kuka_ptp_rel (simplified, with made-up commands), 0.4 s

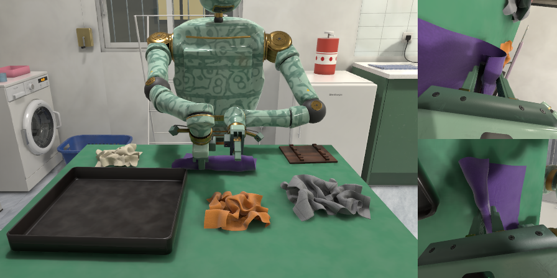R joints 74 -3 -64 44 125 -141 6, 507 -35 31, -44 -3 -90, -90 -3 44, 16. L joints 52 28 -87 115 13 -106 33, 501 82 34, 90 2 -44, 44 1 90, 39. Torso joints 283. Base. Camera 1461 57 479, -93 -7 -36, -7 100 -1

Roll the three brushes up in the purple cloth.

R: GRIP(11.9)
L: PTP_REL {A1 0.37, A2 0.14, A3 0.76, A4 0.82, A5 0.79, A6 -0.20, A7 -0.59}
L: GRIP(53.7)
